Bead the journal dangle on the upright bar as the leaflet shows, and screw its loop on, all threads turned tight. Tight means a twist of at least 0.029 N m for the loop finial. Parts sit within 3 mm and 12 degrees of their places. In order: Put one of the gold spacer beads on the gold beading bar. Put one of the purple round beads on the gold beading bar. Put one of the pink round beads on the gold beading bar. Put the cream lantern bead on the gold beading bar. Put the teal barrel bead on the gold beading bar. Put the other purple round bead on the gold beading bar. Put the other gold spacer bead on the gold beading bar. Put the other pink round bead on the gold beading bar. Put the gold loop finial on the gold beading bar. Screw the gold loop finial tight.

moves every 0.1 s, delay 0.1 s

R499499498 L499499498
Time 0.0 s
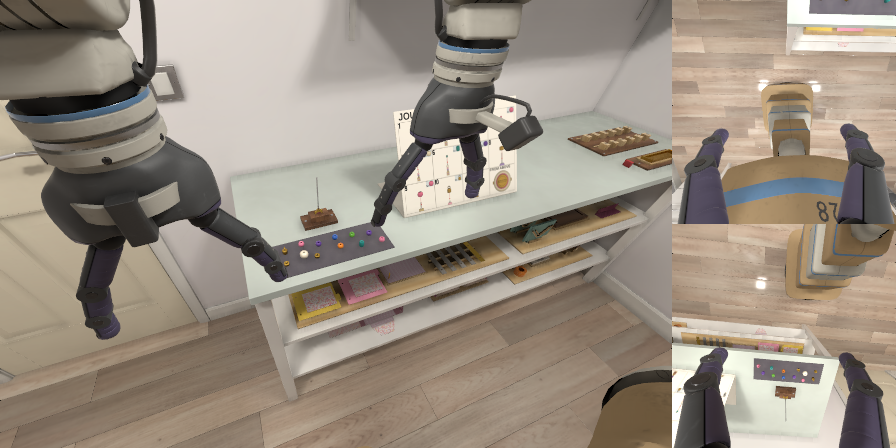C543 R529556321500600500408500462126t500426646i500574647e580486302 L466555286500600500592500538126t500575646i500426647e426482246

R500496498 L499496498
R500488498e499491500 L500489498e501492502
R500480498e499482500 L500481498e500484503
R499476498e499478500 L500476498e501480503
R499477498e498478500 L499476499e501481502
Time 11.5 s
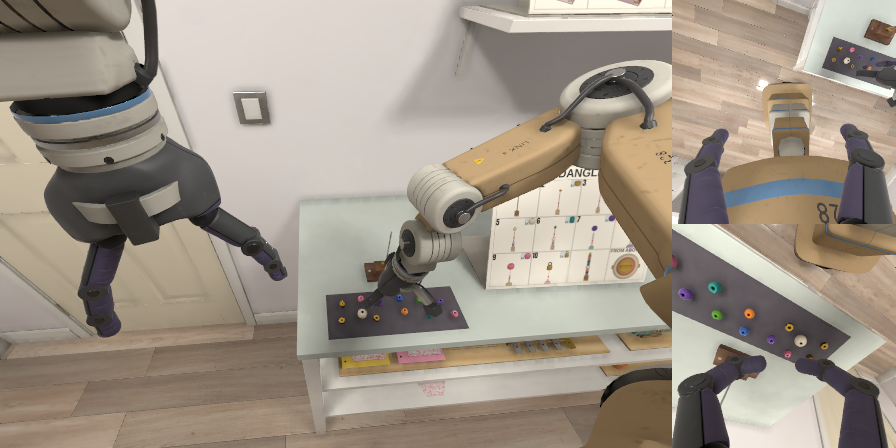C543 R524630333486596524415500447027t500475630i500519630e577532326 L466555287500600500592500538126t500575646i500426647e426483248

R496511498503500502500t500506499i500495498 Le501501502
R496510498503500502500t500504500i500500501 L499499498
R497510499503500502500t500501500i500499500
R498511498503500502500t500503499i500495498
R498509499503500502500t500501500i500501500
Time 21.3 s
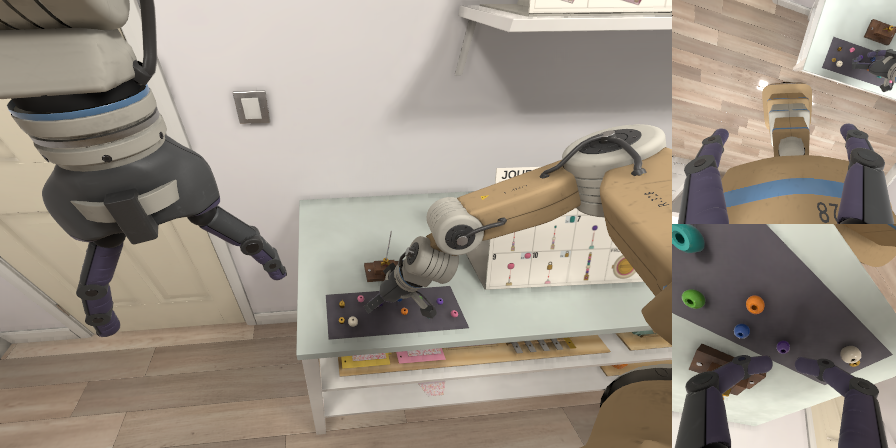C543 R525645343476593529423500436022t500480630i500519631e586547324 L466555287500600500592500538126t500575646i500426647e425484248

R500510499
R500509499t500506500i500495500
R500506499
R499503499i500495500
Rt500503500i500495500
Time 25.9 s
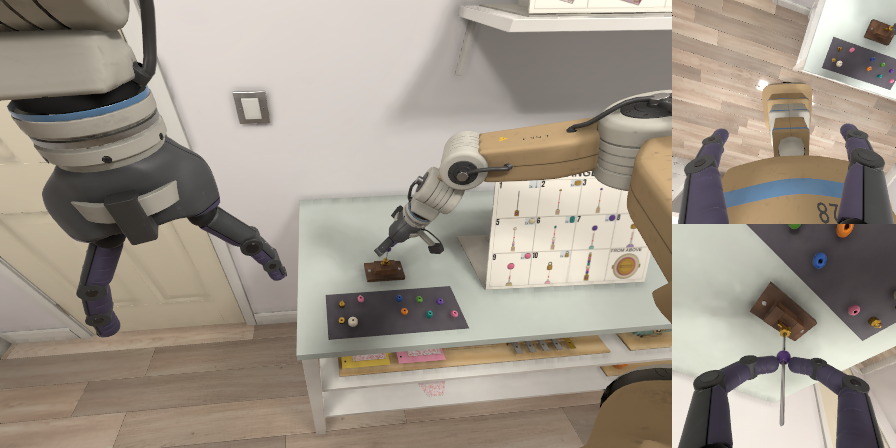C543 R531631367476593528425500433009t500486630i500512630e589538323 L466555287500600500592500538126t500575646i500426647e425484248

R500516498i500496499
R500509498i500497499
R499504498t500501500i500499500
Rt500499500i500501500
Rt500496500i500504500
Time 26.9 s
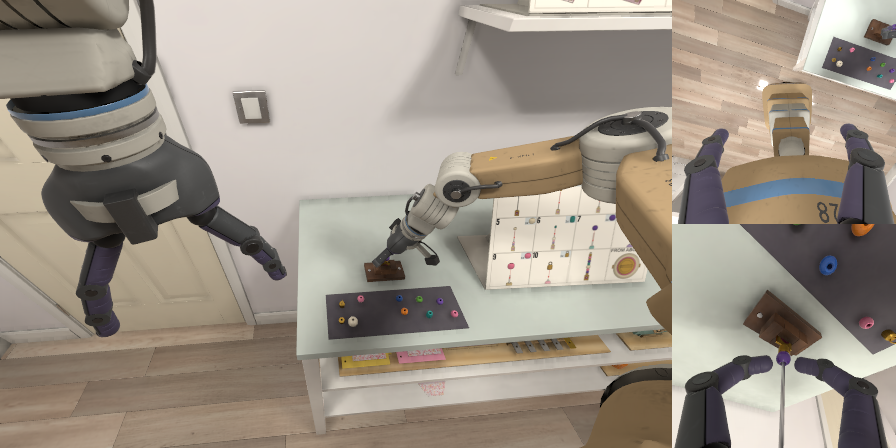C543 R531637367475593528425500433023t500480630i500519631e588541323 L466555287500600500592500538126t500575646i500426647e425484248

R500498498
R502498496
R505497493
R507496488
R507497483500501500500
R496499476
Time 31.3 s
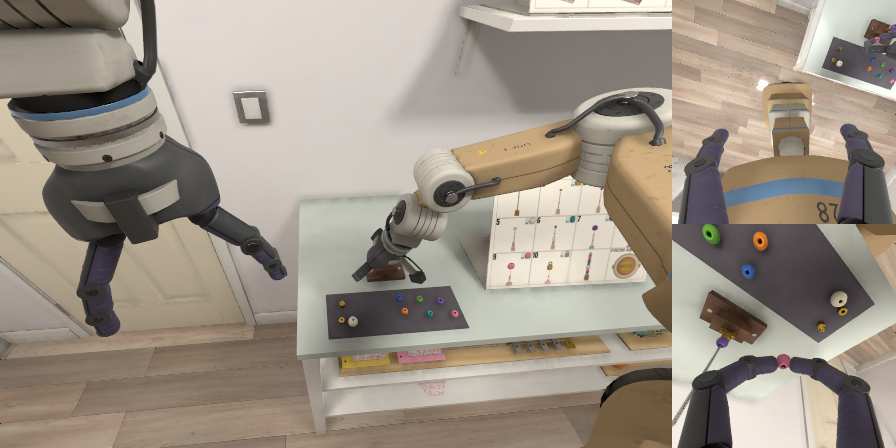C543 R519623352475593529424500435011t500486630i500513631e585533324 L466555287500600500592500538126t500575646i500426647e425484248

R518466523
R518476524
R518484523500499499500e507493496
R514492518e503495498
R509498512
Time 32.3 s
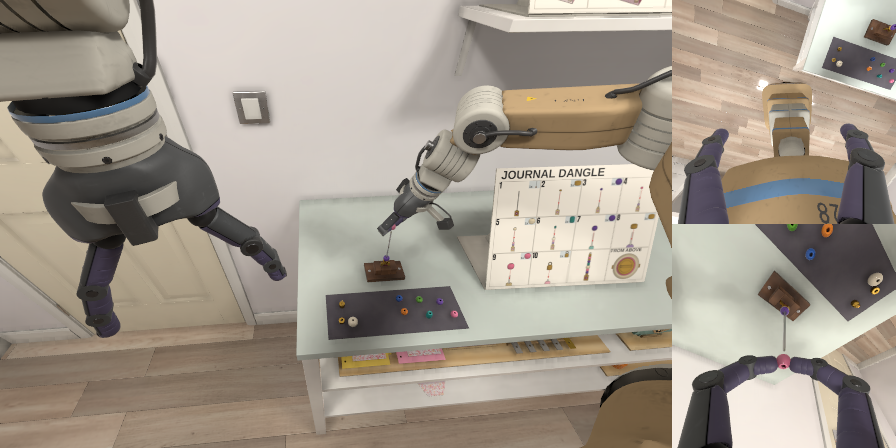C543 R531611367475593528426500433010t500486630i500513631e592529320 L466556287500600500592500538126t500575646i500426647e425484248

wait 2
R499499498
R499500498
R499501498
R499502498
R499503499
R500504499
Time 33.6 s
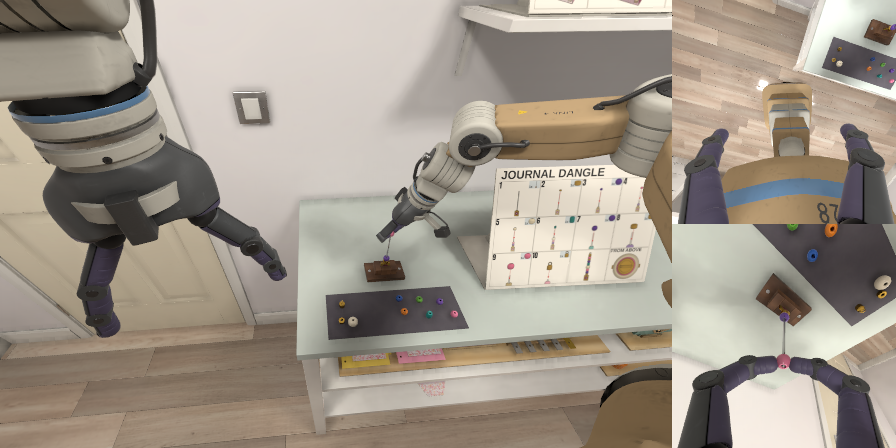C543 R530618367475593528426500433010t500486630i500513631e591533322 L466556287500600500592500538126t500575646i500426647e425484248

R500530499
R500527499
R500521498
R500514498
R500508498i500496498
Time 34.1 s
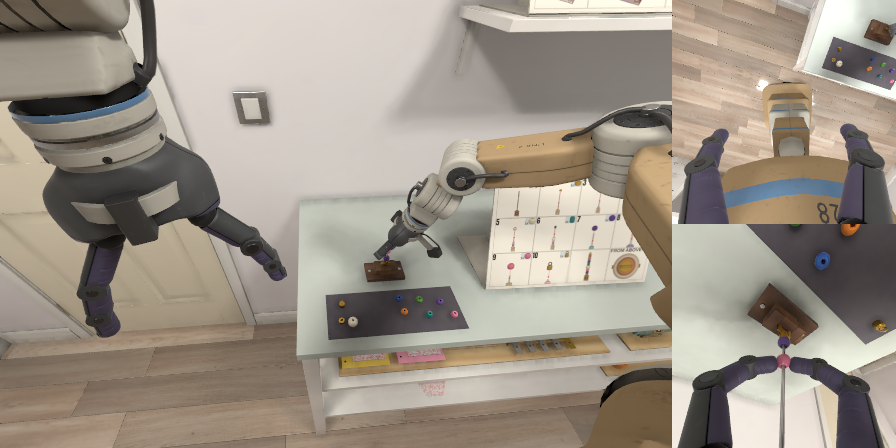C543 R531633367475593528426500433010t500486630i500513631e589541323 L466556287500600500592500538126t500575646i500426647e425484248

R499503498t500501499i500499499
Rt500499500i500501500
Rt500496500i500503500
Rt500494501i500505500
R500499499t500494501i500506500
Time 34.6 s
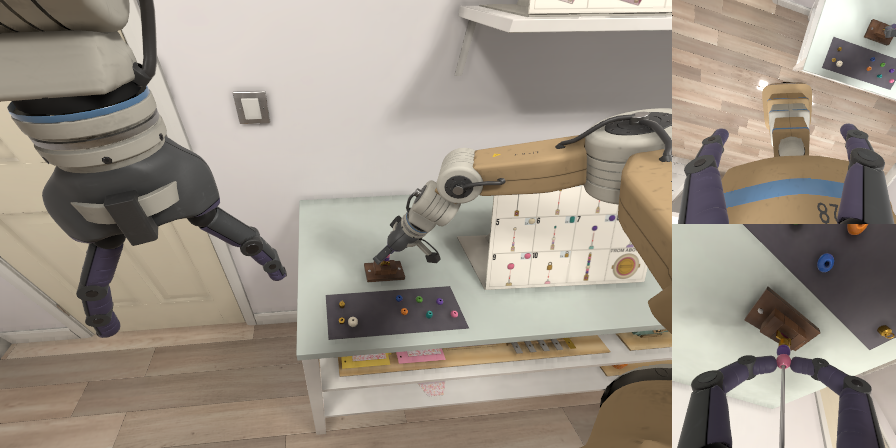C543 R531635367475593528426500433015t500483630i500515631e589542323 L466556287500600500592500538126t500575646i500426647e425484248

Rt500498500i500504500
hold
hold
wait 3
R502497495t500497500i500503500e500498500
R504496491e503496499
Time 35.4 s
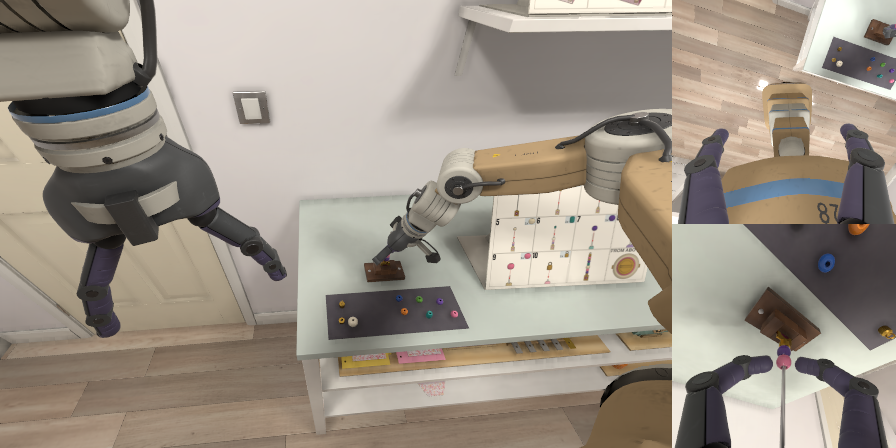C543 R531635367475593528426500433022t500480630i500519631e589541323 L466556287500600500592500538126t500575646i500426647e425484248

R504495486
R501494480500501500500
R491493472
R480493465500501500500
R472495461
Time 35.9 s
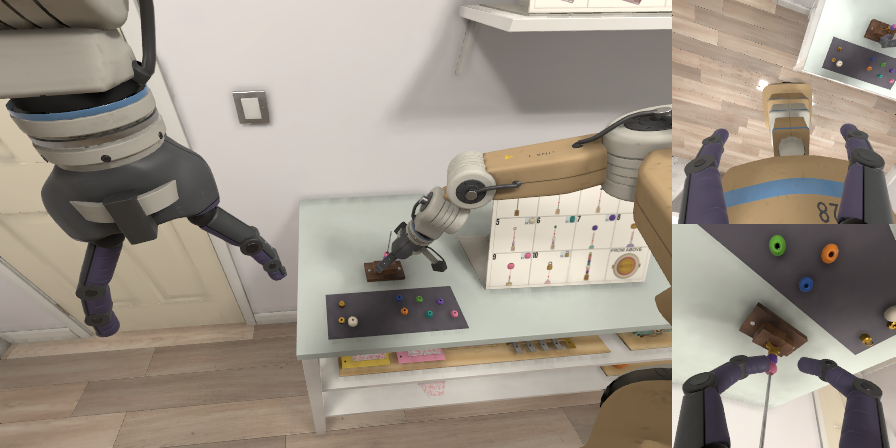C543 R529633357475593528425500434028t500477630i500522631e591540322 L466555287500600500592500538126t500575646i500426647e425484248

R468500459500501500500
R467506458e464504511
R467512459
R473517466500501500500
R479519473
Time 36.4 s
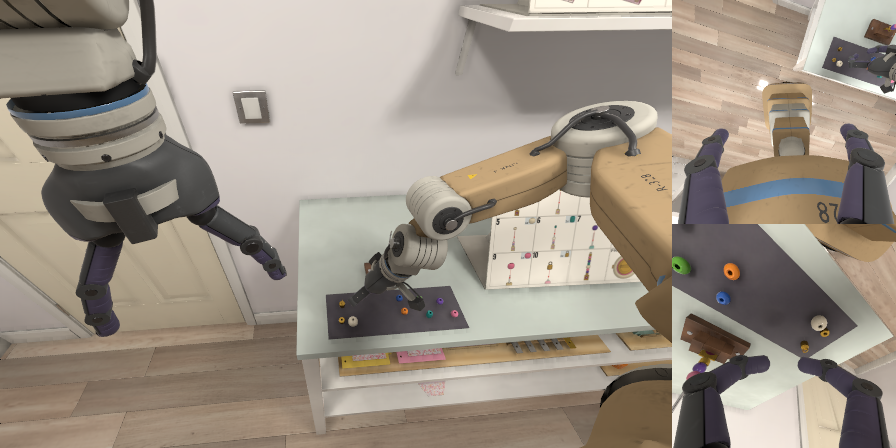C543 R513636336475592529424500435028t500477630i500522631e573544327 L466555287500600500592500538126t500575646i500426647e426484248

R487517484
R493515491
R497509495500500500500
R499505497
hold
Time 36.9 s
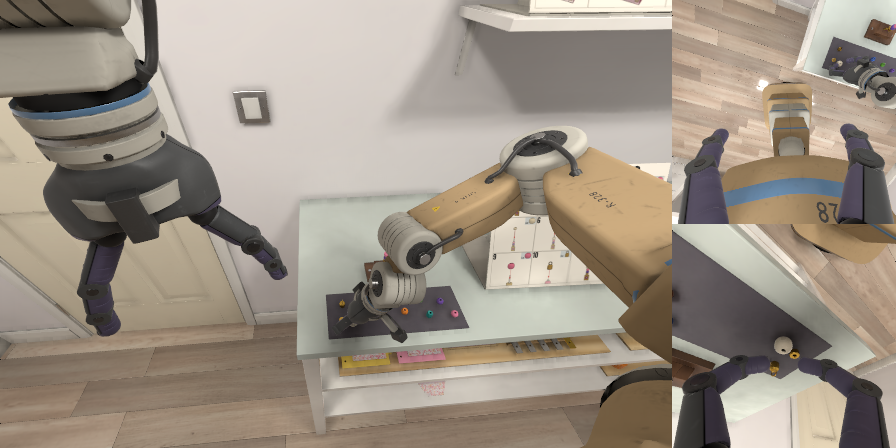C543 R508644330476593529423500436028t500477630i500522631e568550328 L466555287500600500592500538126t500575646i500426647e426484248

hold
hold
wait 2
R500503500
R500508500500501499500
R501510500
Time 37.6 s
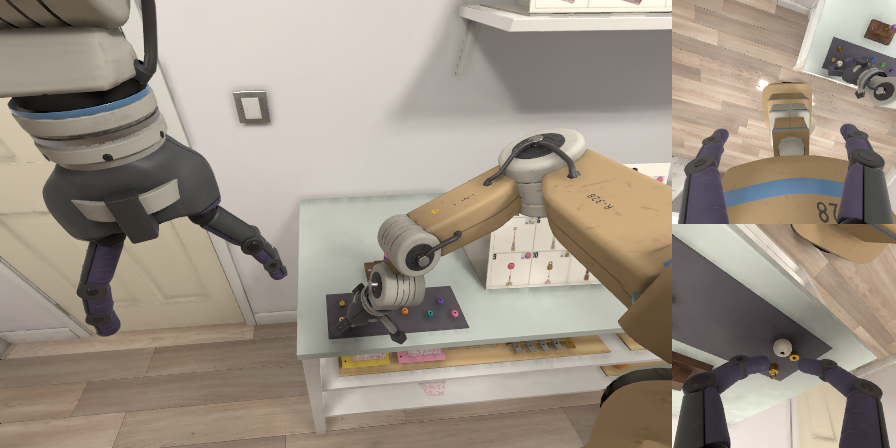C543 R508646331476593529423500436028t500477630i500522631e567551327 L466555287500600500592500538126t500575646i500426647e426484248

R500509499500500500500t500507500i500494500
R500506499
R500503498
Rt500503500i500494500
Rt500498499i500497498
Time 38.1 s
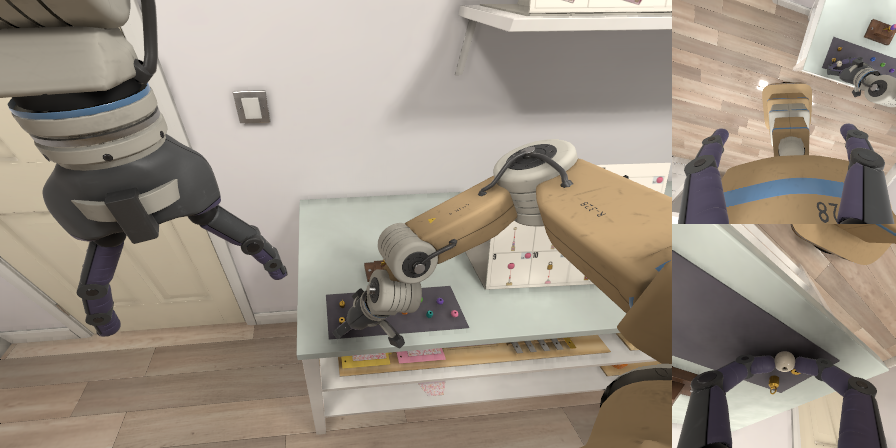C543 R508650331476593529423500436018t500483630i500518631e568554327 L466555287500600500592500538126t500575646i500426647e426484248

Rt500500498i500495497
Rt500501498
Rt500504498i500495498
R499498499t500504499
hold
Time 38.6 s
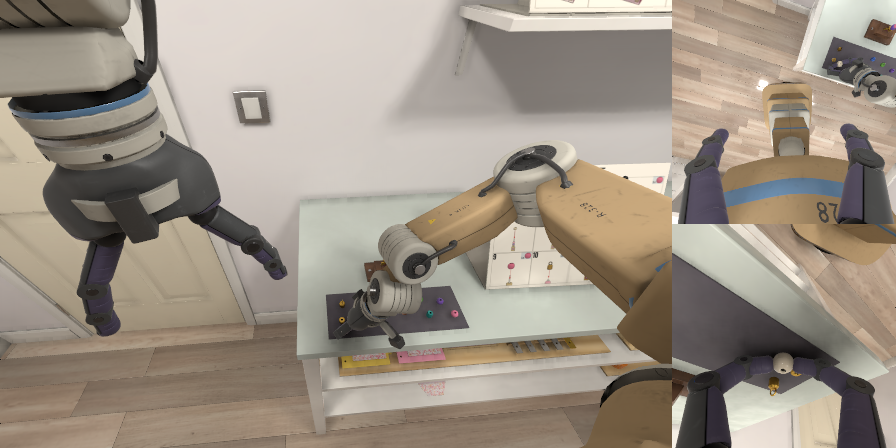C543 R508650331476593529423500436017t500482629i500516630e568554327 L466555287500600500592500538126t500575646i500426647e426484248

hold
R500495499
R500490499
R501484500e501487502
R502479503
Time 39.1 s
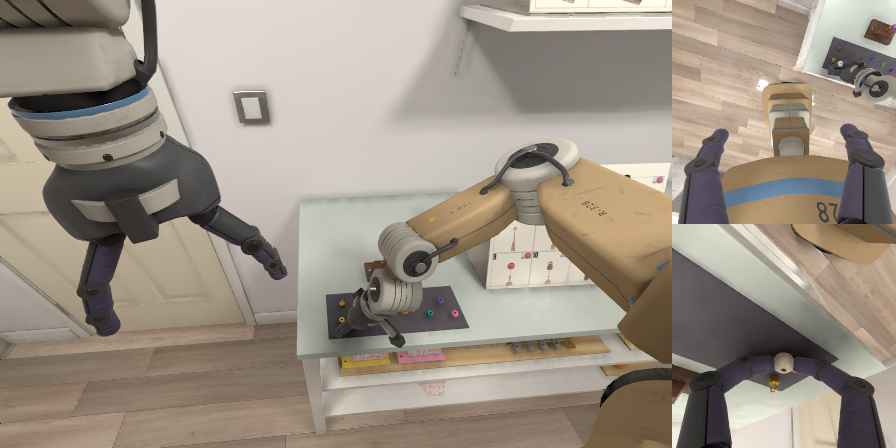C543 R508648331476593529423500436016t500483630i500516630e568551327 L466555287500600500592500538126t500575646i500426647e426483248

R505472509500499500500
R510467516
R515462524
R518461528500499500500
R518462530
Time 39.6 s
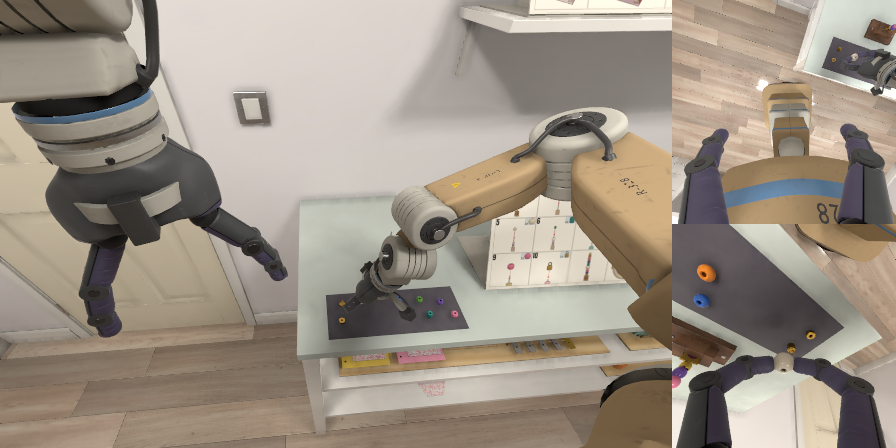C543 R514632339475593529424500435016t500483630i500516630e579539326 L466556287500600500592500538126t500575646i500426647e425484249

R519462532e523476492
R520465533500499499500
R520467534
R520473532
R518481528
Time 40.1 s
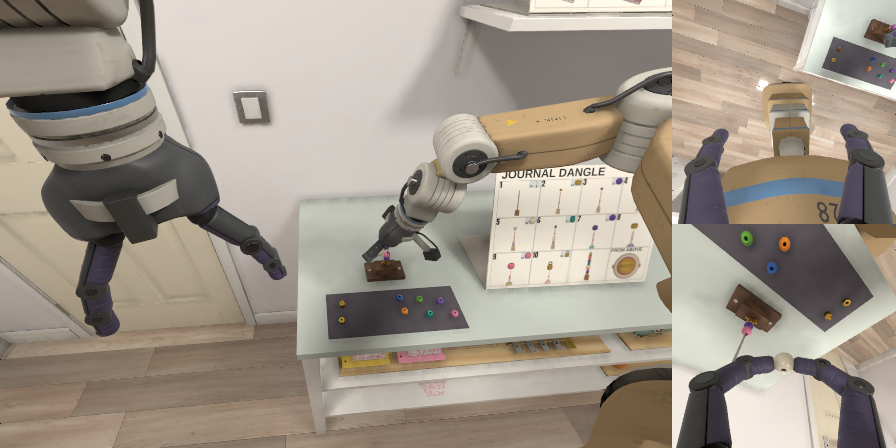C543 R525613357475593528425500434016t500483630i500516630e591529321 L466555287500600500592500538126t500575646i500426647e425484248

R514489522
R510494516501499500500
R505497509
R503499504
hold
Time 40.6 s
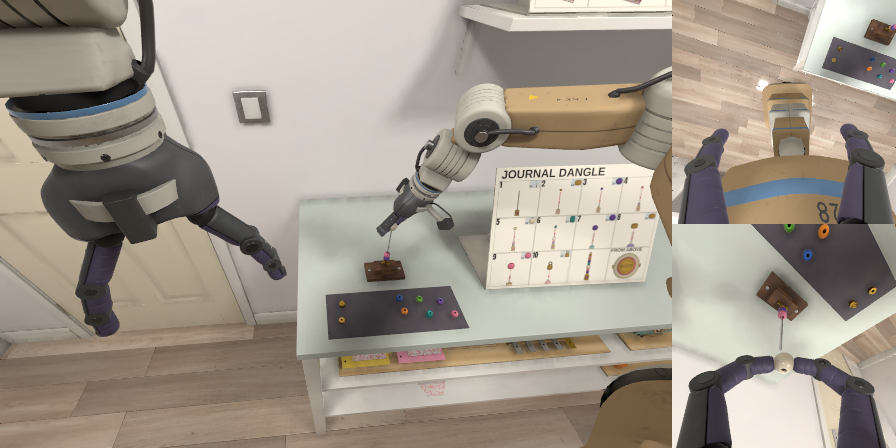C543 R530610367475593528426500433016t500483630i500516630e592529320 L466555287500600500592500538126t500575646i500426647e425484248

hold
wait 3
R499499498
R499501498
R499502499499500499500
R499503499
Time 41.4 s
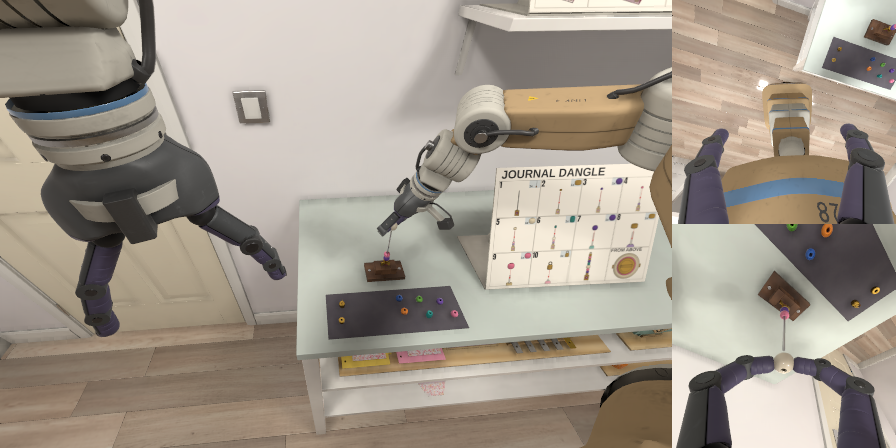C543 R531611367475593528425500433016t500483630i500516630e592529321 L466555287500600500592500538126t500575646i500426647e425484248

R499504498
R500505498
R500507498
R500511499
R500519499
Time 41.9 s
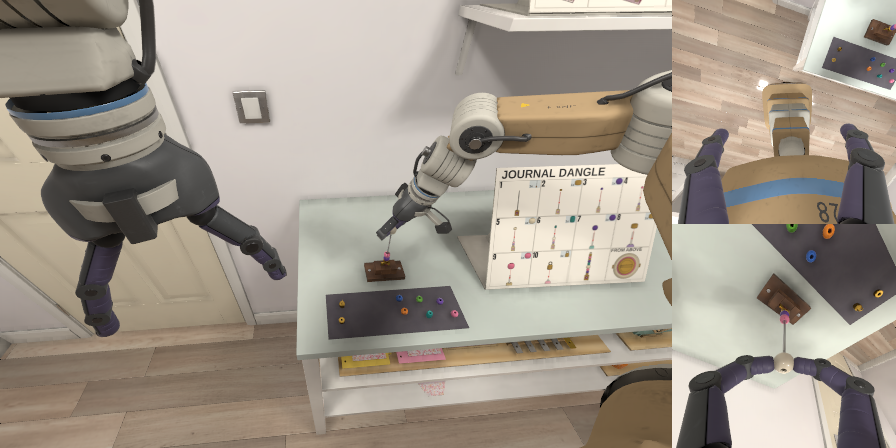C543 R531615367476593527425500433016t500483630i500516630e591531321 L466555287500600500592500538126t500575646i500426647e425484248

R499525498e496511503
R500528498e496513503
R500525498e495513503
R500518498
R500510498t500502499i500496499
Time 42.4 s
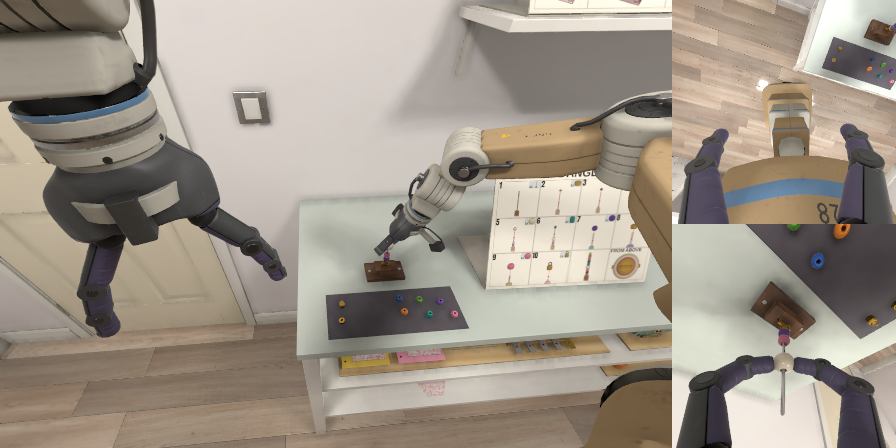C543 R531629367476593527425500433016t500483630i500516630e589538323 L466556287500600500592500538126t500575646i500426647e425484248

R499504499t500501500i500499500
R499501499t500499500i500501500
Rt500497500i500503500
Rt500494500i500505499
Rt500494501i500506500
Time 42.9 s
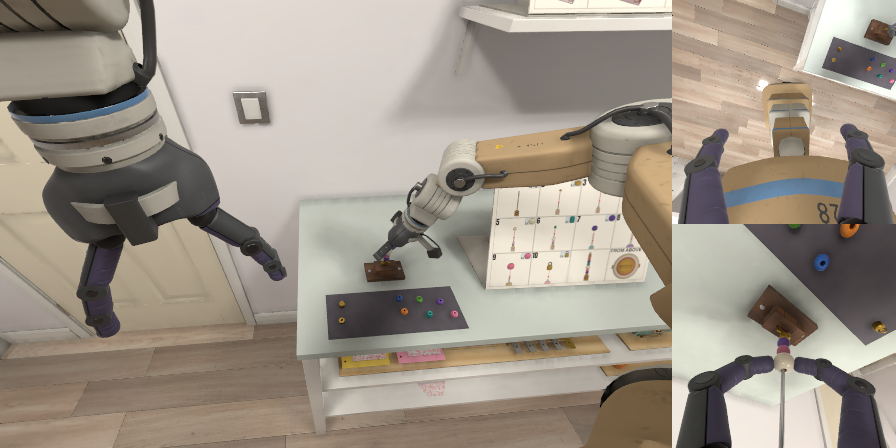C543 R531631367476593527425500433020t500481630i500518631e589539323 L466556287500600500592500538126t500575646i500426647e425484248

Rt500497500
Ri500502500
hold
R500498498t500502500i500499500
R502497496501500501500
R504497493
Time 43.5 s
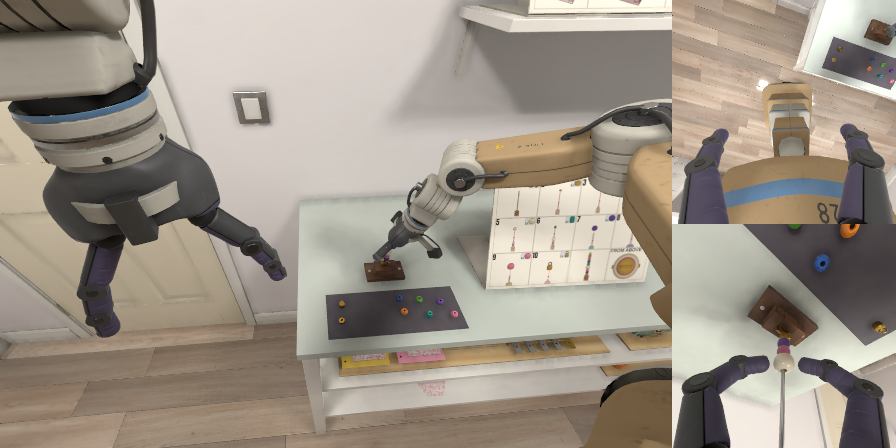C543 R531631367475593527425500433028t500478630i500522631e590539322 L466556287500600500592500538126t500575646i500426647e425484248

R508497489501502500500i500499500
R511498484500503500500
R515501477500505500500t500501499i500496499
R518505472500506500500t500502500i500497500
R521509467500506500500t500501499i500497499
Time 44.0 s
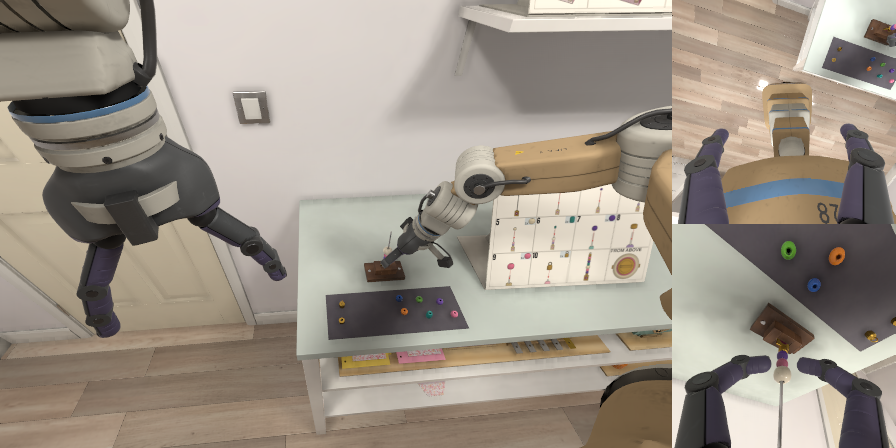C543 R537632359476592530422500438024t500479630i500520630e598540318 L466556287500600500592500538126t500575646i500426647e425484248

R522511464500506500500t500501501i500499501
R521512465500507500500t500501500i500497499
R521514465500507500500t500499500i500500501e516507486
R518514469500506500500t500501500
R514513475499505500500
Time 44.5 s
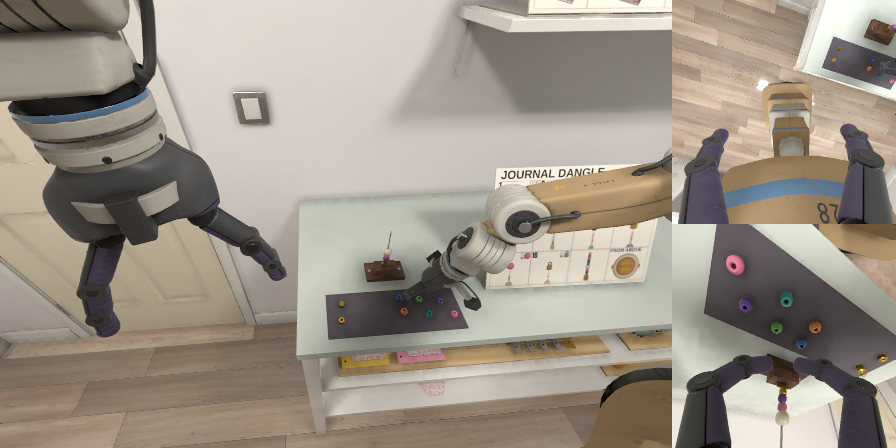C543 R548639341480592533415500448021t500480630i500517630e609544310 L466556287500600500592500538126t500575646i500426647e425484249

R510512482499504500500i500501500
R506510489500504500500
R503506494
R500503497e501506498
hold
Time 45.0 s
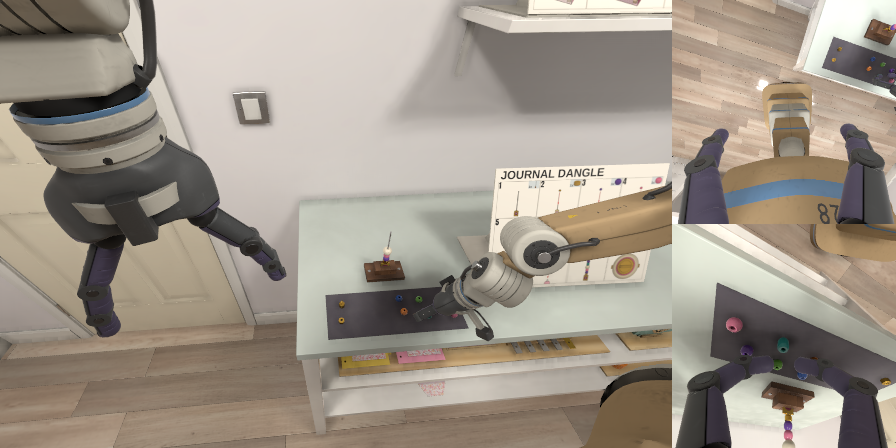C543 R552645335482593534411500454021t500481630i500518631e611548308 L466556287500600500592500538126t500575646i500426647e425484249

hold
hold
hold
hold
R500503499
R500508499
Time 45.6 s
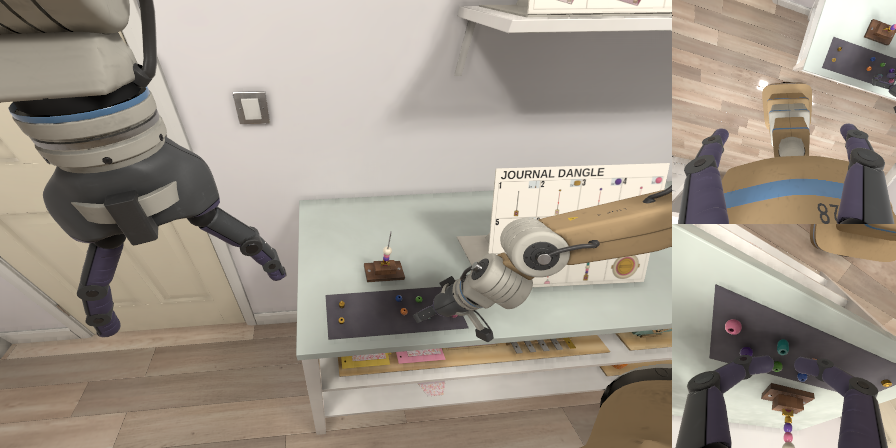C543 R552646335482593533412500453021t500481630i500518631e611548308 L466556287500600500592500538126t500575646i500426647e425484249

R500510499
R500509499t500505500i500495500
R500505499
R500502498i500495500
Rt500503500i500495500
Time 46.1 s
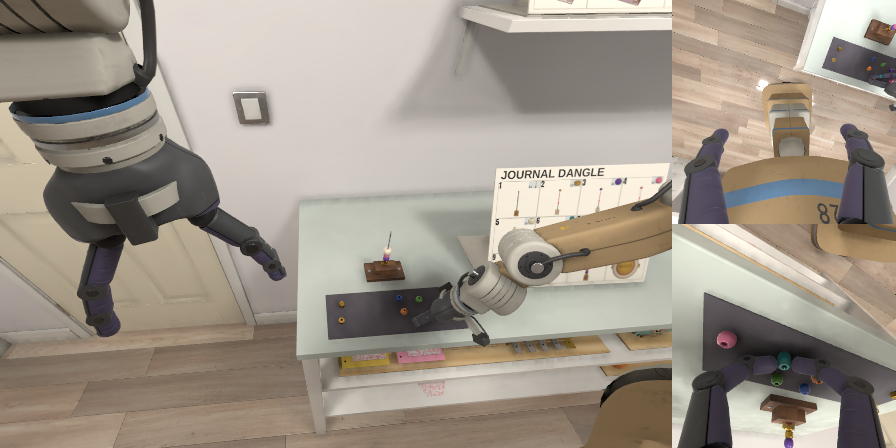C543 R552650334482593533412500453012t500486630i500515631e610550308 L466556287500600500592500538126t500575646i500426647e425484249

Rt500498500i500499500
Rt500500499i500497498
Rt500501498i500496497
hold
Rt500503499i500496499
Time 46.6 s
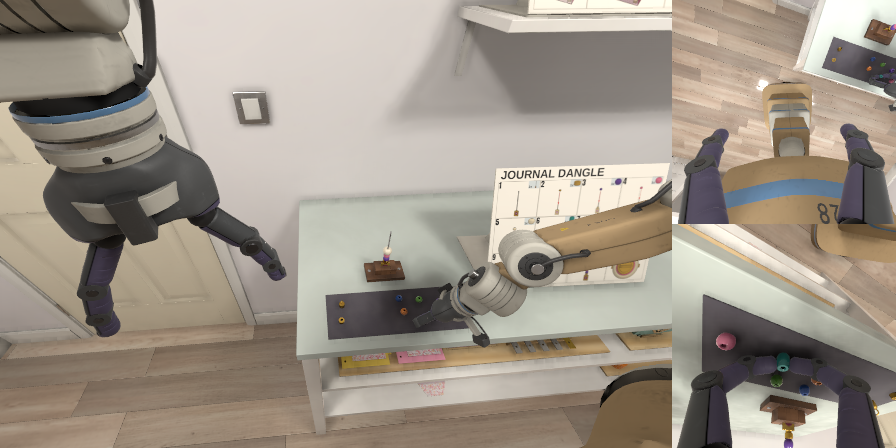C543 R552650334482593533412500453010t500485629i500512630e610550308 L466556287500600500592500538126t500575646i500426647e425484249

R499498499
R499495499
R499491499499500499500t500503499i500496498
R499486501i500495498
R496481504500498500500
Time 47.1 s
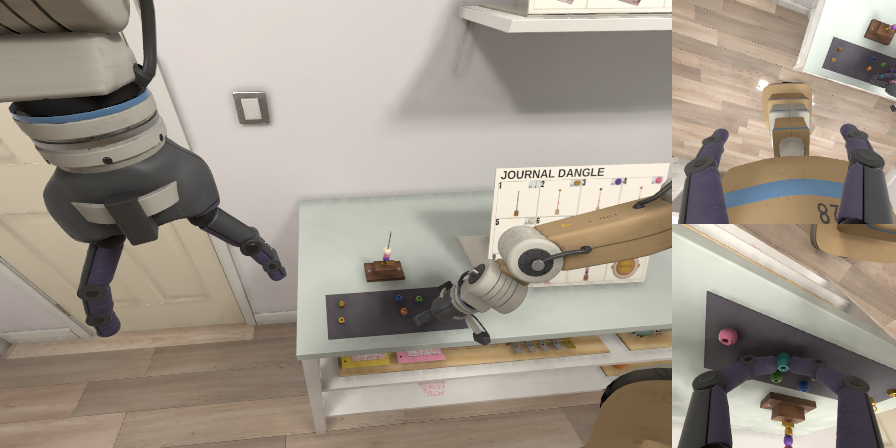C543 R552647335483593533412500453009t500486629i500512630e610549309 L466556287500600500592500538126t500575646i500426647e425484249

R492475510500496500500
R487470517500495500500
R483467523500495500500
R481464527500495499500
R480463528500494499500
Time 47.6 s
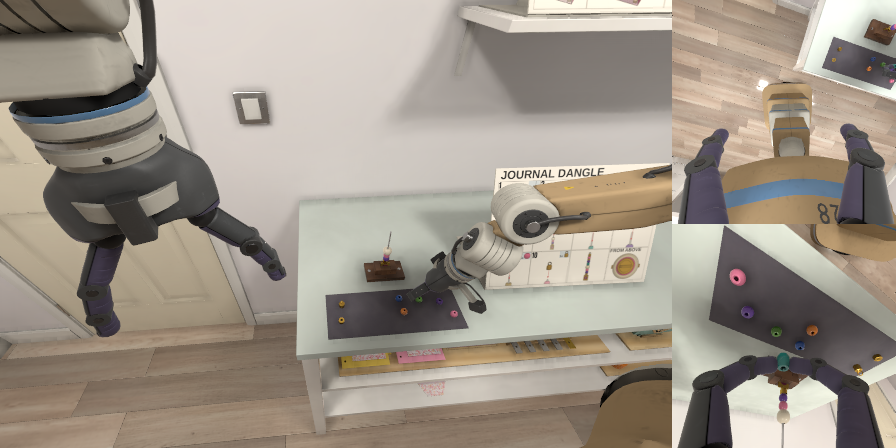C543 R545632345480593531416500446009t500486629i500512630e607542312 L466556287500600500592500538126t500575646i500426647e425484249

R480465528500494500500e482481514
R479464529500495500500
R479466529500495500500
R481471526500495499500
R483476523501495499500
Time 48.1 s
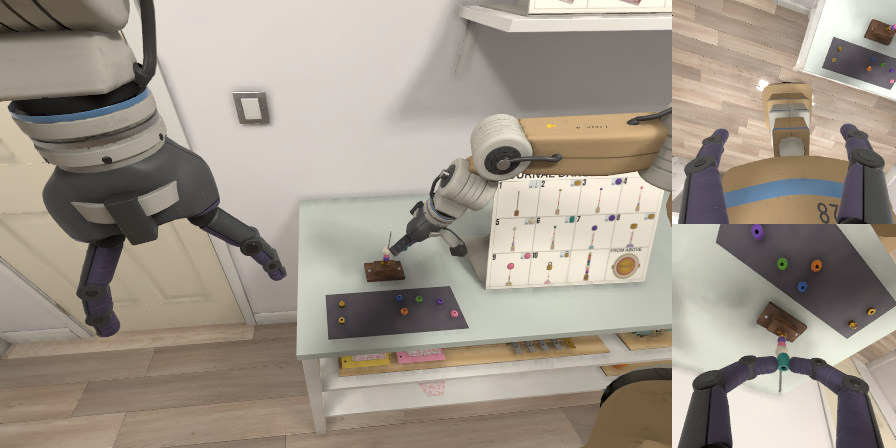C543 R535615361477593528422500438009t500486629i500512630e597533318 L466556287500600500592500538126t500575646i500426647e425484248

R486484517501496500500
R490490512501497500500
R494494507
R497497503
hold
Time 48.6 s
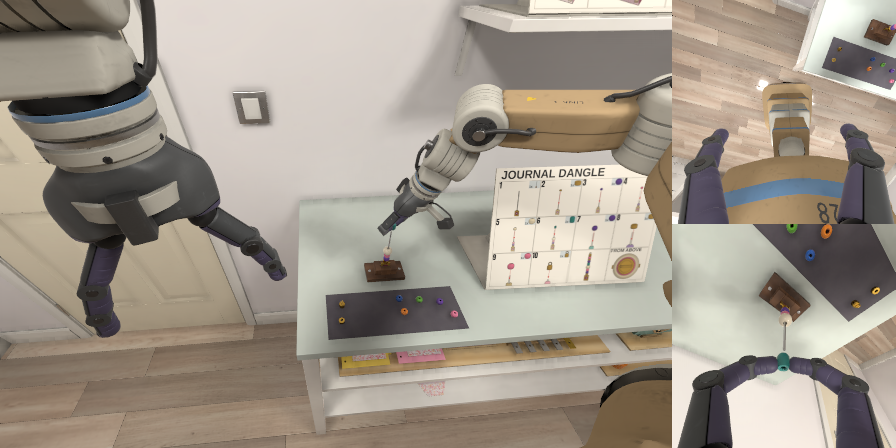C543 R531610367476593528425500434009t500486629i500512630e592531321 L466556287500600500592500538126t500575646i500426647e425484248

R499499499
hold
R499498499500499500500
hold
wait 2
R500500497
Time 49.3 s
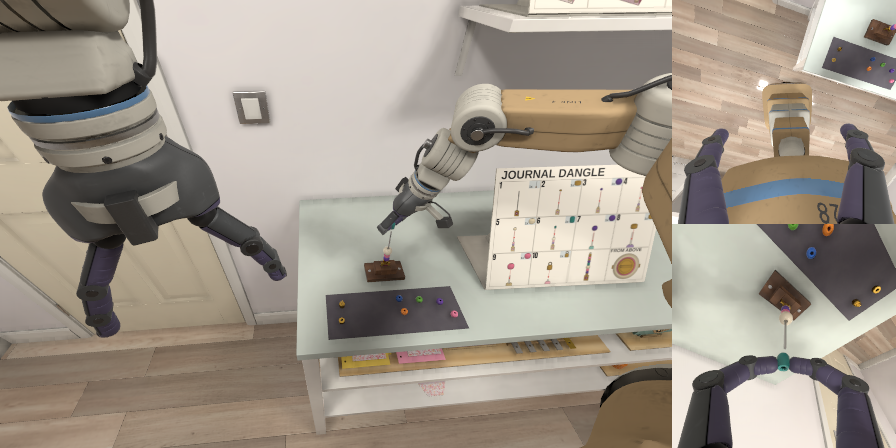C543 R531610368475593528425500433009t500486629i500512630e592531321 L466556287500600500592500538126t500575646i500426647e425484248

R500501496500500501500
R500503496
R500503498
R499504499
R499506499
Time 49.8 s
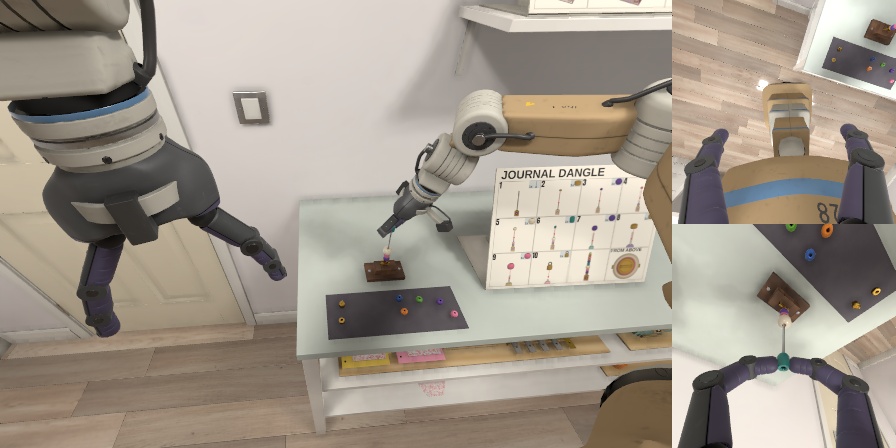C543 R530613367475593528425499433009t500486629i500512630e592532321 L466556287500600500592500538126t500575646i500426647e425484248

R500509498
R500513498
R500521498
R499525498
R500521498
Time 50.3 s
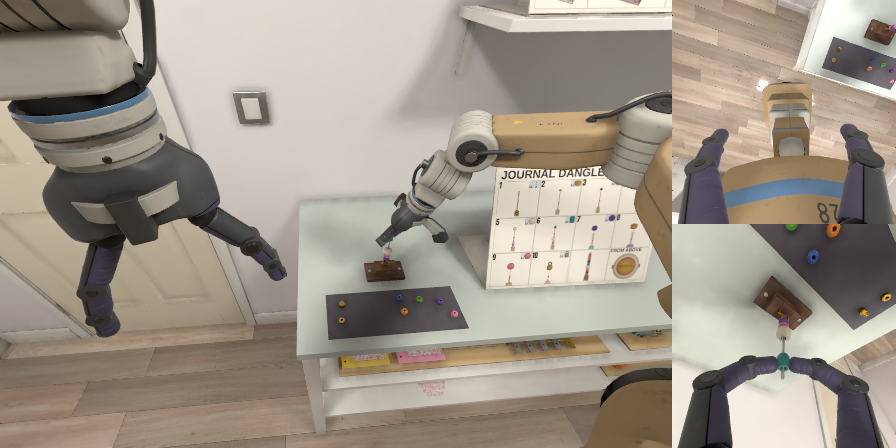C543 R530623367475593528425499433009t500486629i500512630e592537322 L466556287500600500592500538126t500575646i500426647e425484248

R500512498t500502500i500496498
R500505498t500501500i500499499
R499501499t500499500i500501500
Rt500497499i500503500
Rt500495500i500505500
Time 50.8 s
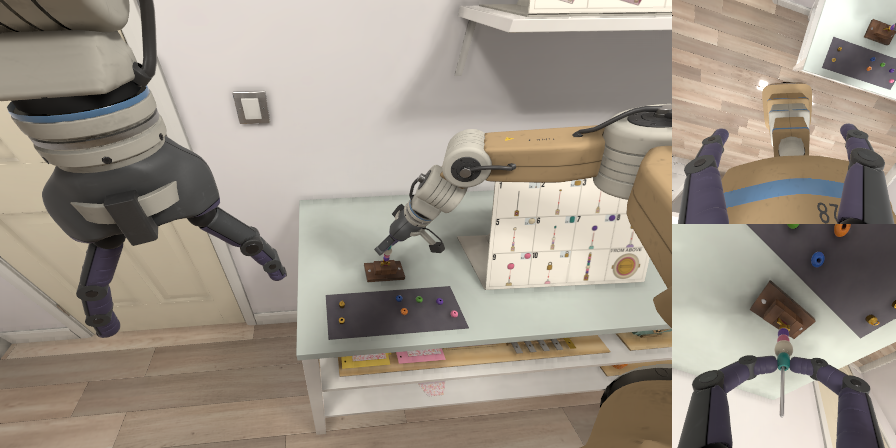C543 R531627367475593528425500433012t500485630i500513631e591540322 L466556287500600500592500538126t500575646i500426647e425484248

hold
Rt500498500i500504500
hold
hold
R502498495t500499501i500501500e500496501
R505497492500500499500i500501500e503496499
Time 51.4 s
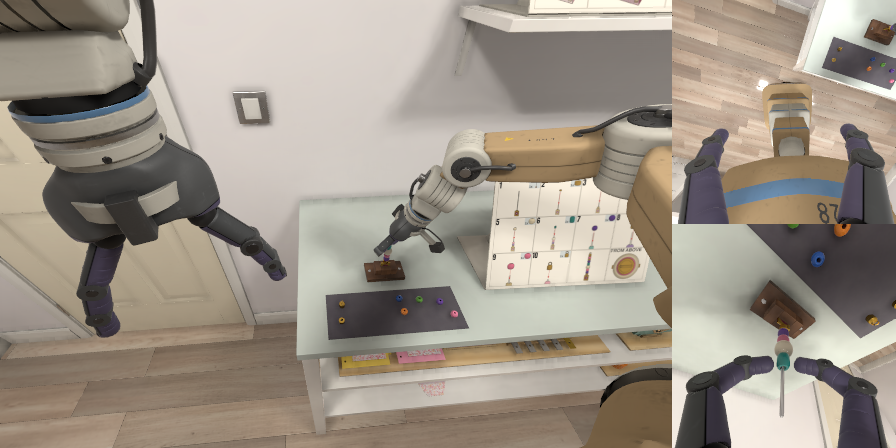C543 R531627367475593528425500433020t500481629i500518631e592539322 L466556287500600500592500538126t500575646i500426647e425484248

R509497489
R513499486
R520504482500501500500
R526509478
R530514476500501500500
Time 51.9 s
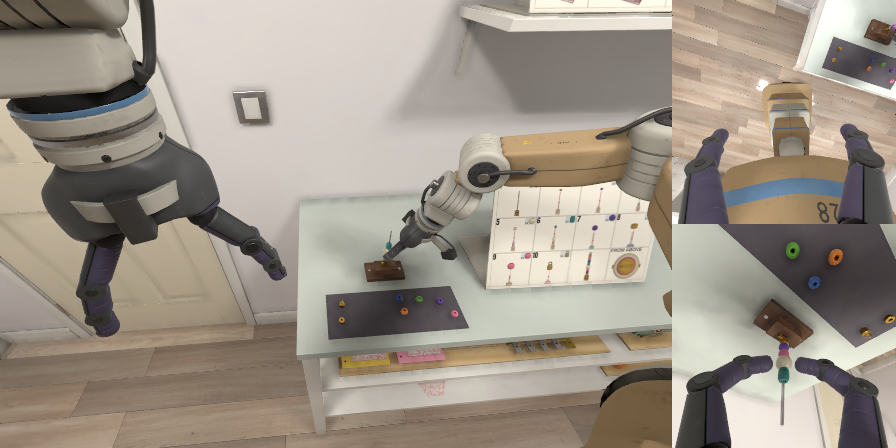C543 R538628360476593528425500434022t500480630i500519631e601540317 L466555287500600500592500538126t500575646i500426647e425484248

R532516475500501500500
R532518475
R532519475500501500500
R528519478
R522517483500501500500
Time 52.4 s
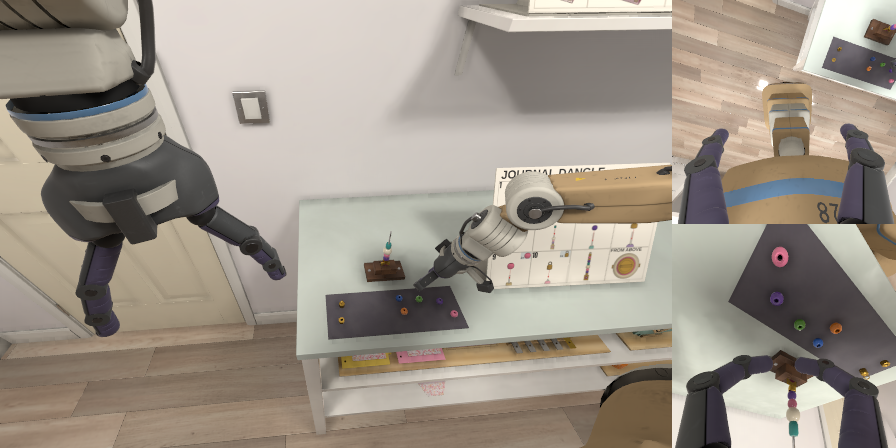C543 R555638347476593528424500435022t500480630i500519631e615544304 L466555287500600500592500538126t500575646i500426647e425484248

R514514489
R509511492
R504506495
R501503498
hold
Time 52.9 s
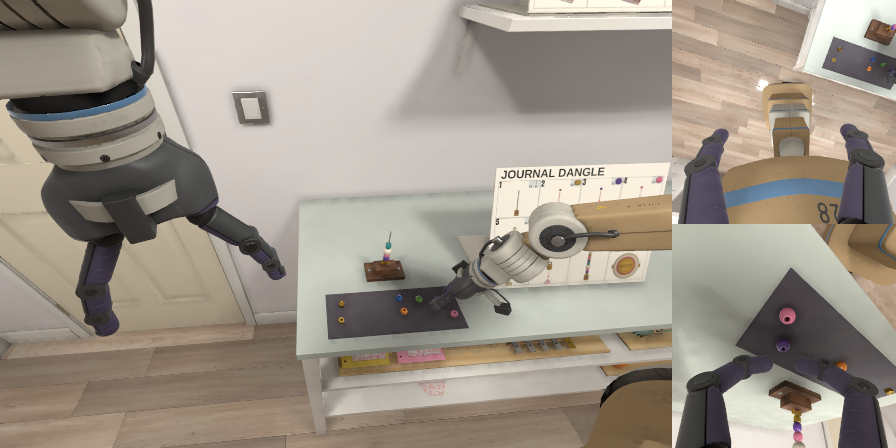C543 R561645343476593529423500436022t500480630i500519631e617546302 L466555287500600500592500538126t500575646i500426647e425484249

hold
hold
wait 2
R499503499
R499508499
R499510499
